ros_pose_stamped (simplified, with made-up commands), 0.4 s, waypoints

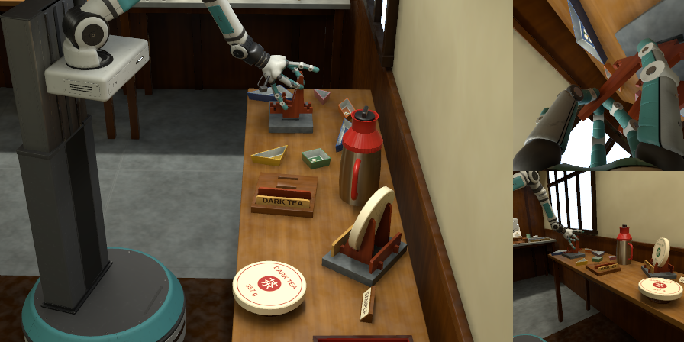R 623 459 988, 78 22 -58, -27 96 0, 6, tips 0 -11 146, 89 -29 145, 7 9 146, -6 9 146, -89 -29 145. Base. Camera 1209 -1984 2203, -25 81 -53, 96 29 0
pose: {position: {x: 0.6233, y: 0.4586, z: 0.9875}, orientation: {x: -0.123, y: 0.880, z: 0.064, w: 0.454}}
gripper: {position: 0.0059}
thumb: {thumb_x: 0.0000, thumb_y: -0.0106, thumb_z: 0.1458}
index: {index_x: 0.0889, index_y: -0.0290, index_z: 0.1455}
middle: {middle_x: 0.0066, middle_y: 0.0092, middle_z: 0.1458}
ring: {ring_x: -0.0061, ring_y: 0.0090, ring_z: 0.1459}
little: {little_x: -0.0895, little_y: -0.0288, little_z: 0.1451}
base: {forward: 0.0000, left: 0.0000, turn_left: 0.000}

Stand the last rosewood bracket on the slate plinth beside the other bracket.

pose: {position: {x: 0.6242, y: 0.4596, z: 0.9761}, orientation: {x: -0.124, y: 0.885, z: 0.062, w: 0.445}}
gripper: {position: 0.0066}
thumb: {thumb_x: 0.0000, thumb_y: 0.0124, thumb_z: 0.1289}
index: {index_x: 0.0886, index_y: -0.0290, index_z: 0.1456}
middle: {middle_x: -0.0035, middle_y: -0.0095, middle_z: 0.1319}
ring: {ring_x: 0.0031, ring_y: -0.0108, ring_z: 0.1318}
little: {little_x: -0.0893, little_y: -0.0287, little_z: 0.1453}
